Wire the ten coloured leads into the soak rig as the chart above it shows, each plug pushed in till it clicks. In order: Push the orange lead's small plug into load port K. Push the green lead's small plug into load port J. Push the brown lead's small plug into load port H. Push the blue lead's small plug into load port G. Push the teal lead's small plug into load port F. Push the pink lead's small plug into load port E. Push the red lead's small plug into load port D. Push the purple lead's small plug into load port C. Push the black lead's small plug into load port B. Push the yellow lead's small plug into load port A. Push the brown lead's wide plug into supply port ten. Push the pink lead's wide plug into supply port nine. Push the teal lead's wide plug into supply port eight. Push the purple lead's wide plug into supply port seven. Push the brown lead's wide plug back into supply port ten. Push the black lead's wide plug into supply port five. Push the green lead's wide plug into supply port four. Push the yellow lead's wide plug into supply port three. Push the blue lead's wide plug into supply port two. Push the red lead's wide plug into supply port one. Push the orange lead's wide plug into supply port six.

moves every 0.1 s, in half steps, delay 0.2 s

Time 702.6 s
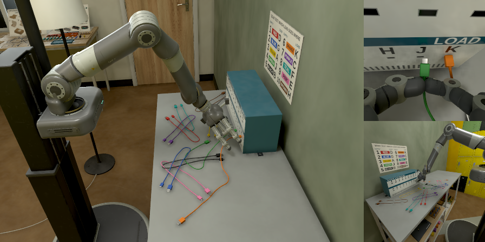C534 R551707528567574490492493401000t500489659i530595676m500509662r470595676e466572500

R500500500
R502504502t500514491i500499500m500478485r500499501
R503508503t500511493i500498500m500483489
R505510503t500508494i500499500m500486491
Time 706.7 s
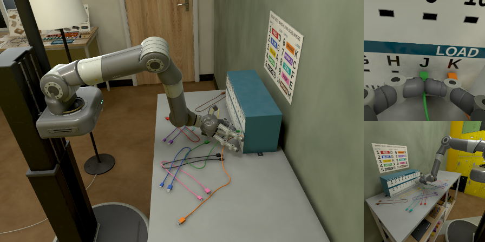C534 R555706529594535500501497400000t500488658i530610668m500509660r470610668e474592492

R496500499t500493500i500512491m500508500r500513490
R489500498t500493500i500510492m500508500
R477498499498500511500i500506495m500508500r500506495
R465498497499500523500m500506500
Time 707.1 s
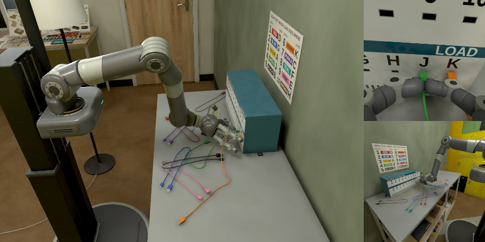C534 R555706529594534500501497400002t500486658i530619662m500511660r470619662e474592492

R459494499500500531500
R459492499500502537500m500500501
R465488497500502539500m500498500
R471480500500502539500m500498500
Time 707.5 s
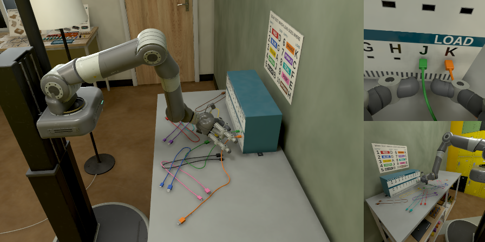C534 R548706529588547500502496400014t500481658i530625657m500519660r470624657e471583492

R475458497498502539500
R476438503498502539500
R476440522500502531500
R476456540501504522500
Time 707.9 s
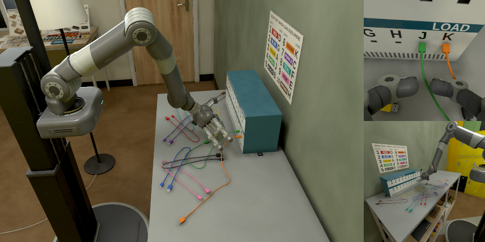C534 R541701528571570498501496400013t500481658i530625657m500517660r470624657e462565495

R477468546500506520500
R475482565501506516500
R470500588501508514500
R464516600499510515500
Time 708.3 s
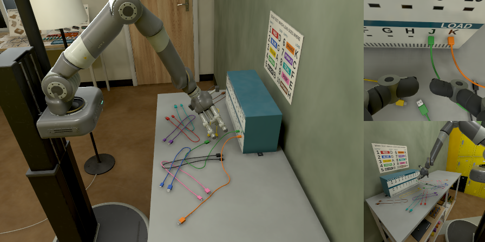C534 R535691534557582496498497400013t500481658i530625657m500517660r470624657e450551508

R465518604499510515500
R465516602501510514500
R462516600503510514500
R462516600503510514500
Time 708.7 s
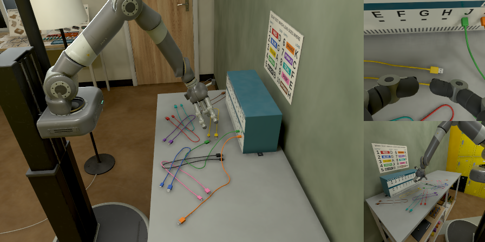C534 R527693555548588493492497400013t500481658i530625657m500517660r470624657e449553521

R463516602503510514500
R464520600503510514500
R466524597503508514500
R469530593504508511500
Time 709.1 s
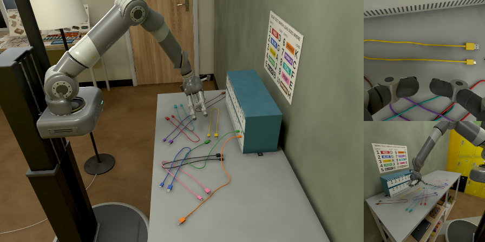C534 R519697578538592492484497401013t500481658i530625657m500517660r470624657e452561530

R471538584504508509500
R476546567502506508500
R483554545501504506500
R491554524503502503500
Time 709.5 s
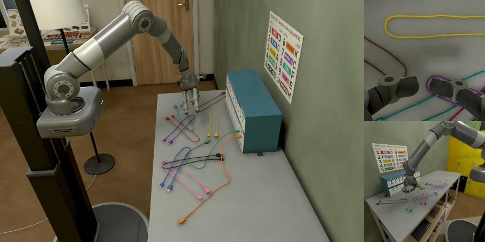C534 R511704598528595491478498403013t500481658i530625657m500517660r470624657e455572540

R498546509502502502500
R498530502
R500510502502500500500
R500500500
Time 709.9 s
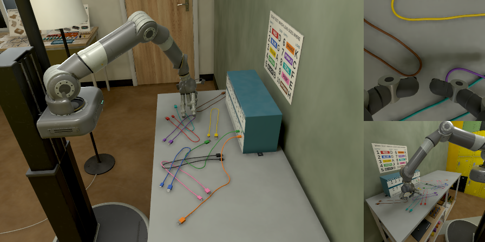C534 R509715605525596491475497403013t500481658i530625657m500517660r470624657e457583546

hold
hold
hold
R514516499500504500500
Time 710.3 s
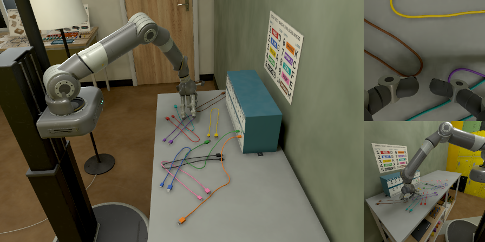C534 R509717605525597492475498403013t500481658i530625657m500517660r470624657e457584546

R524530497500506500500
R518530498500504500500
R506520499
R498510500
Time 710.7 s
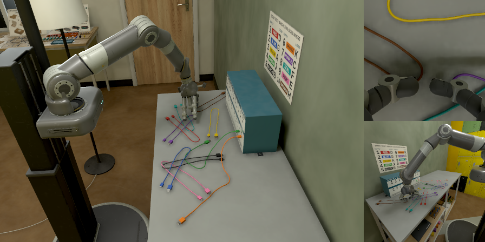C534 R511720605524597491472498404013t500481658i530625657m500517660r470624657e459588547

R498508500
Rr500499501
hold
Rr500498502
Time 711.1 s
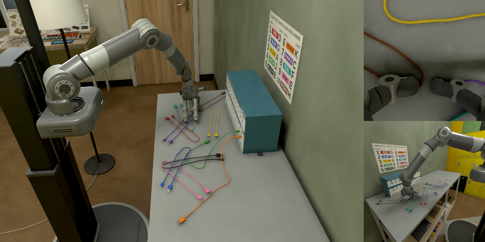C534 R512723605525597491472498404012t500481657i530625657m500517660r470625656e459590548

Rt500504500m500495500r500499501
hold
Rm500495500
Rt500503500m500495500
R500502498t500503501
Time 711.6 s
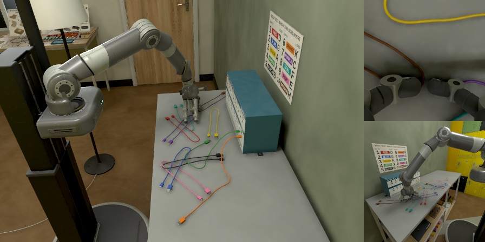C534 R512723605524597491472498404005t500484657i530625657m500513660r470625656e459590548

Rt500503501m500495501
Rt500503500m500495500
Rt500504500m500495500
Rt500504500m500495500
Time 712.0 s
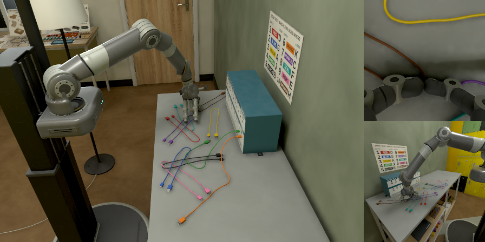C534 R512723605524597491472498404000t500487658i530625657m500508660r470625656e459590548

Rt500501500m500499499
Rt500505497i500497503m500490494r500497503
Rt500511493i500493506m500481488r500493506
Rt500515490i500493506m500475482
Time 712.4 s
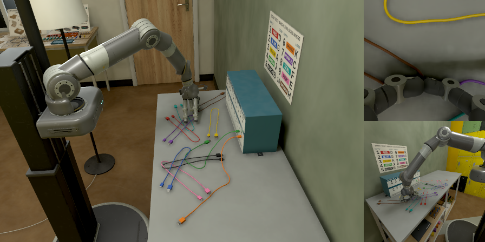C534 R512723605525597491472498404000t500488658i530625657m500507661r470625657e459590547

Ri500492506r500493506
R500500500i500492506r500492506
R500494500i500492506
R500484498i500492505r500492506
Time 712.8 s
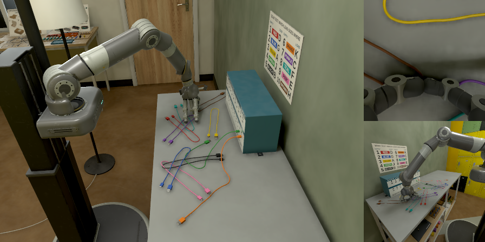C534 R512723605524597490472497404000t500489658i530616664m500506661r470623658e459590548

R495476495i500492505r500492506
R492480493t500514491i500492505m500477484r500492505
R497490497t500510493i500492505m500482488r500492505
R500498500t500507495i500492504m500487492r500492505
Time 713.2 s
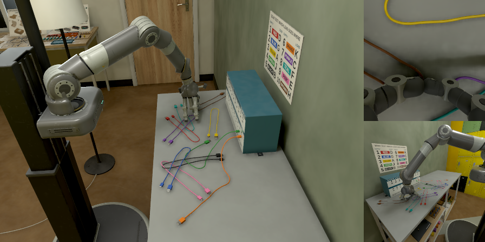C534 R511719604525596491472498404000t500489658i530606671m500506661r470614665e459587546

Ri500495502r500492505
Rr500492505
Ri500497501r500492504
R495500495i500497501r500492504
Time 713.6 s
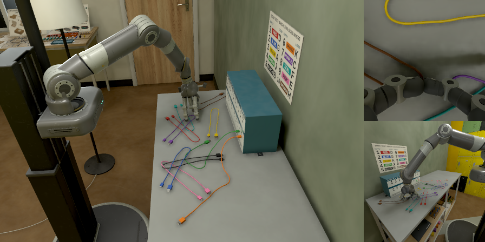C534 R511719604525597491472498404000t500488658i530598675m500506661r470605671e459586546

R484498485r500494503
R470496474t500508495m500486491
R459494462t500509494m500485490
R451494455m500484490
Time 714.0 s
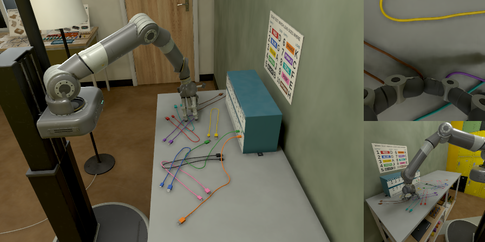C534 R509718602525596491472498404000t500488658i530595676m500506661r470596676e458584545

R446494450t500509495m500485491
R442496449t500508495m500487492
R440496448
R442498449
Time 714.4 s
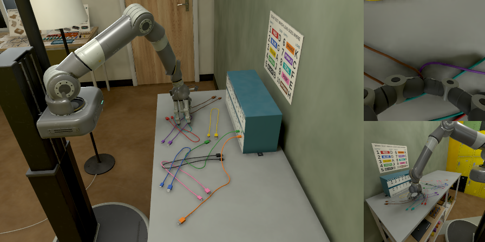C534 R498717592525596491472499404000t500488658i530595676m500506661r470594676e455574543

R444502451
R451508455
R459512462
R465516469m500486491
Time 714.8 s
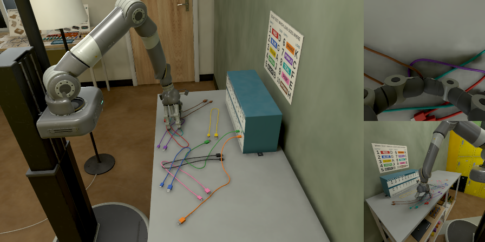C534 R485717581525596491472499404000t500488658i530595676m500506661r470594676e449565542

R472522475t500510494m500484489
R480524482t500509494i500502499m500485490r500502499
Rt500502497i500512494m500495494r500509496
Rt500493500i500517491m500508498r500516492
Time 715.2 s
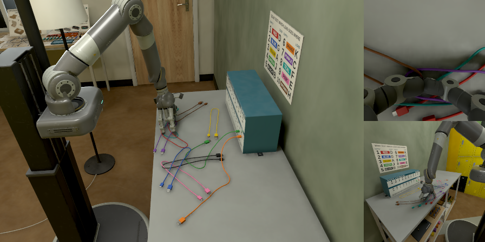C534 R478719575524596489473496404000t500488658i530595676m500506661r470595676e446562544

Rt500489500i500522487m500514499r500524484
R504508499t500488501i500516489m500515501r500520485
Rt500493500i500513490m500509501r500517485
Rr500512489
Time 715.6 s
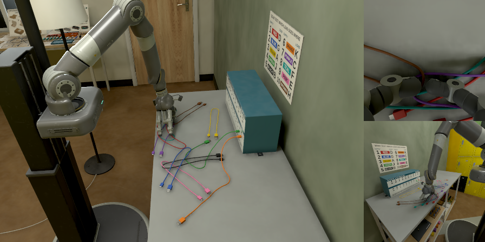C534 R477721574523597489472496404010t500481658i530615665m500515659r470616664e446564544

Rr500503498
Rr500499502
hold
R500498502r500497503
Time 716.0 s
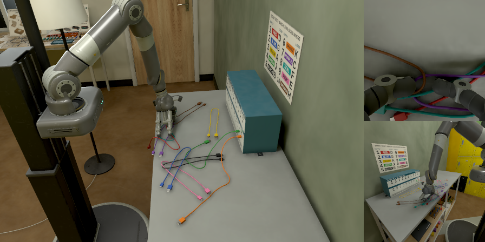C534 R477721574524597491472498404021t500477658i530624657m500521660r470628653e445563545

R501496506
R504488509
R504474507
R501468506
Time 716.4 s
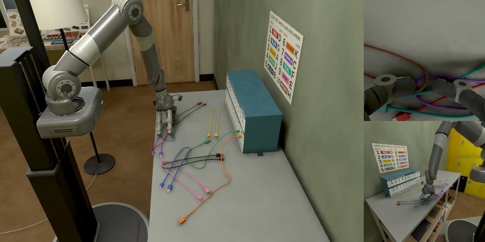C534 R478721575525597491472498404021t500476658i530624657m500521660r470625657e445563545

R500482502
R500496500
hold
hold
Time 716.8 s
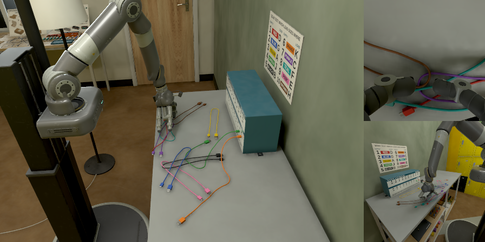C534 R478716576525596491472498404021t500476658i530624657m500521660r470625657e444560543

hold
hold
hold
hold
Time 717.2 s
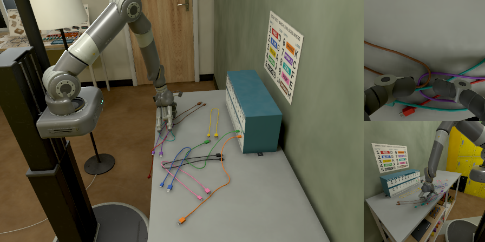C534 R478716576525596491472498404021t500476658i530624657m500521660r470625657e444560543

hold
hold
hold
hold
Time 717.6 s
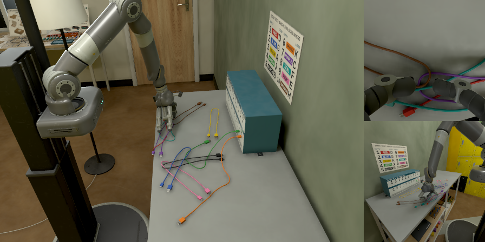C534 R478716576525597491472498404021t500476658i530624657m500521660r470625657e444560543

hold
hold
hold
hold
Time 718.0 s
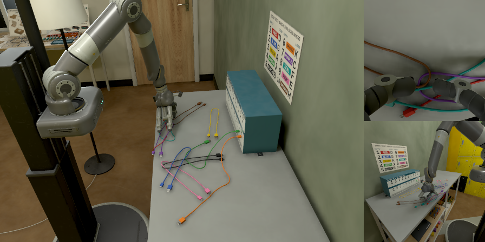C534 R478716576525597491472498404021t500476658i530624657m500521660r470625657e444560543

hold
hold
hold
hold
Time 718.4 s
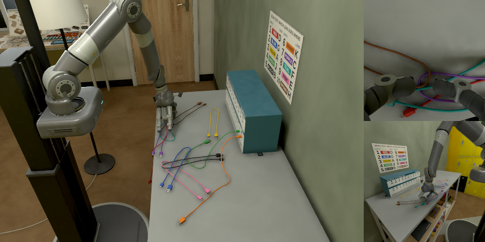C534 R478716576525597491472498404021t500476658i530624657m500521660r470625657e444560543

hold
hold
hold
hold
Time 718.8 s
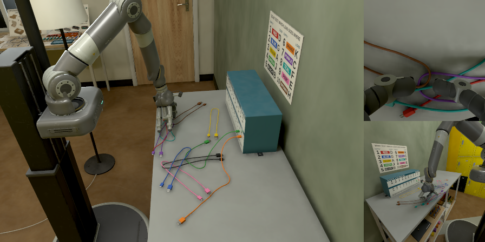C534 R478716576525597491472498404021t500476658i530624657m500521660r470625657e444560543

hold
hold
hold
hold
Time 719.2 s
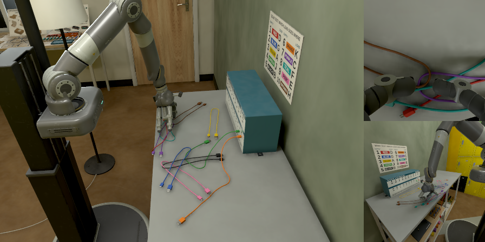C534 R478716576525597491472498404021t500476658i530624657m500521660r470625657e444560543

hold
hold
hold
hold
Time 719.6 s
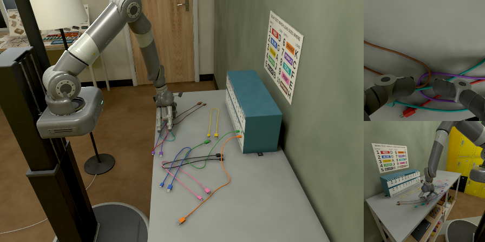C534 R478716576525597491472498404021t500476658i530624657m500521660r470625657e444560543

hold
hold
hold
hold
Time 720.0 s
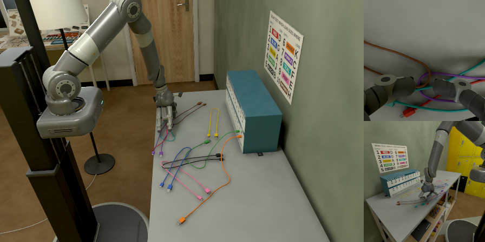C534 R478716576525597491472498404021t500476658i530624657m500521660r470625657e444560543

hold
hold
hold
hold
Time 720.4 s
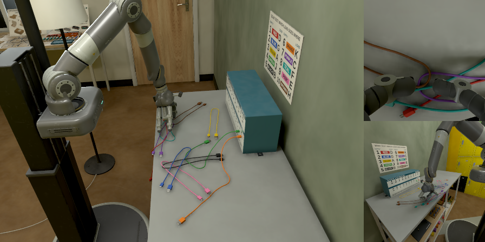C534 R478716576525597491472498404021t500476658i530624657m500521660r470625657e444560543

hold
hold
hold
hold
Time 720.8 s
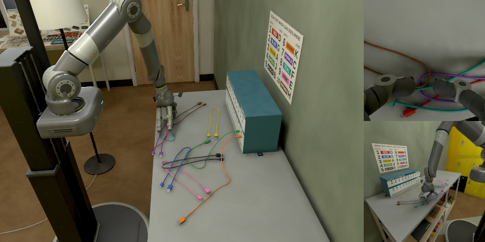C534 R478716576525597491472498404021t500476658i530624657m500521660r470625657e444560543

hold
hold
hold
hold
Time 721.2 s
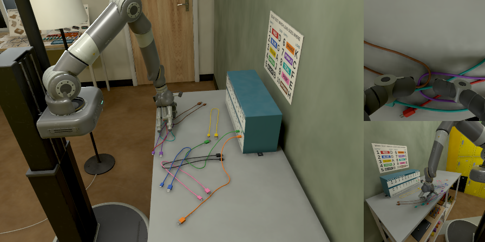C534 R478716576525597491472498404021t500476658i530624657m500521660r470625657e444560543

hold
hold
hold
hold
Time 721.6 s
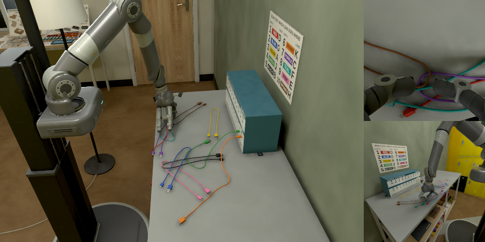C534 R478716576525597491472498404021t500476658i530624657m500521660r470625657e444560543

hold
hold
hold
hold
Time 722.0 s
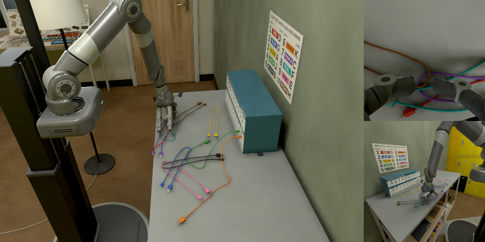C534 R478716576525597491472498404021t500476658i530624657m500521660r470625657e444560543

hold
hold
hold
hold
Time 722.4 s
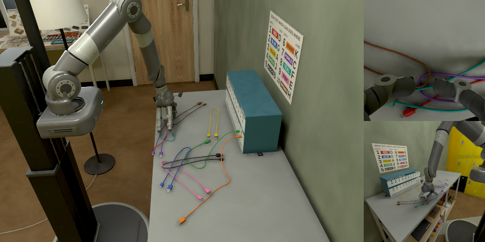C534 R478716576525597491472498404021t500476658i530624657m500521660r470625657e444560543

hold
hold
hold
hold
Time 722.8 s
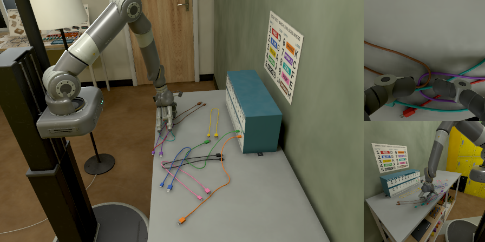C534 R478716576525597491472498404021t500476658i530624657m500521660r470625657e444560543

hold
hold
hold
hold
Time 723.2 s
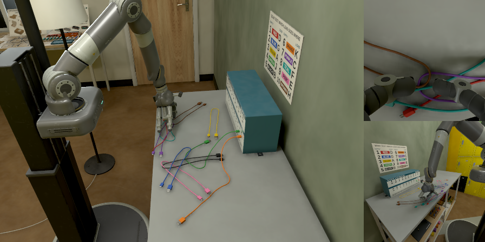C534 R478716576525597491472498404021t500476658i530624657m500521660r470625657e444560543

hold
hold
hold
hold
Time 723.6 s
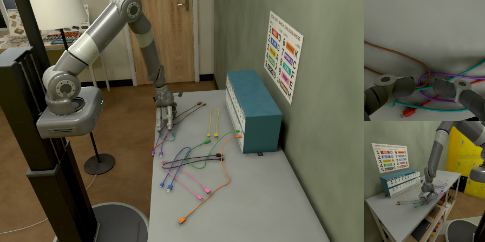C534 R478716576525597491472498404021t500476658i530624657m500521660r470625657e444560543

hold
hold
hold
hold
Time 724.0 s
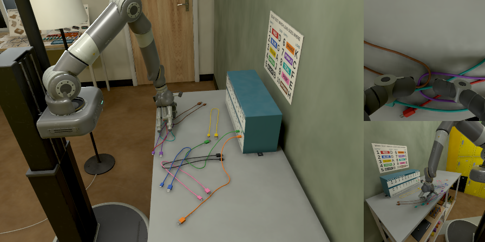C534 R478716576525597491472498404021t500476658i530624657m500521660r470625657e444560543

hold
hold
hold
hold
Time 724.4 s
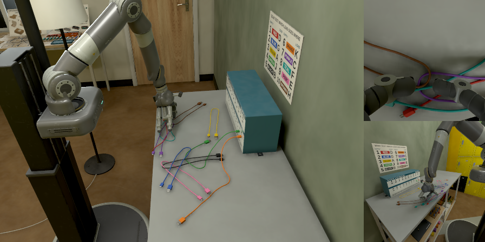C534 R478716576525597491472498404021t500476658i530624657m500521660r470625657e444560543

hold
hold
hold
hold
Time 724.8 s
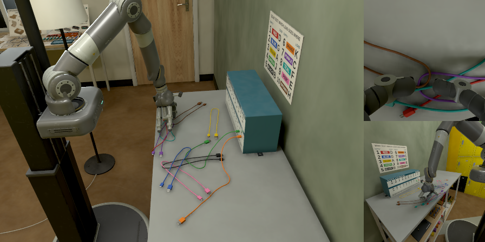C534 R478716576525597491472498404021t500476658i530624657m500521660r470625657e444560543

hold
hold
hold
hold
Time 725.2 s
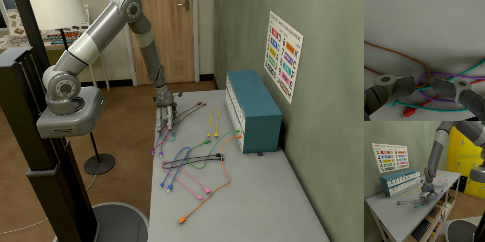C534 R478716576525597491472498404021t500476658i530624657m500521660r470625657e444560543

hold
hold
hold
hold
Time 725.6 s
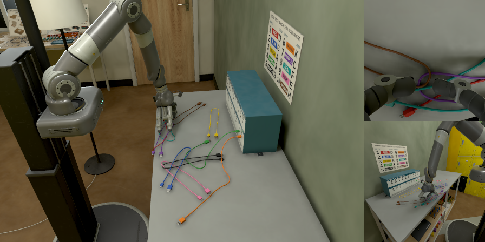C534 R478716576525597491472498404021t500476658i530624657m500521660r470625657e444560543

hold
hold
hold
hold
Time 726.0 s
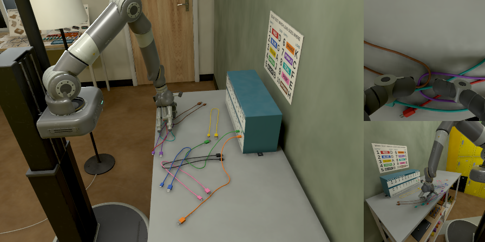C534 R478716576525597491472498404021t500476658i530624657m500521660r470625657e444560543

hold
hold
hold
hold
